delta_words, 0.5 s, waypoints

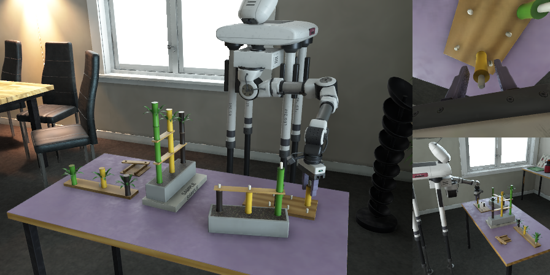R 394 680 1233, 0 100 0, -32 0 95, 46. Base. Camera 761, 0 35 94, 100 1 0

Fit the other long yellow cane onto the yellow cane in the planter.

R right 1 tipaway 0 close 45 B501501500
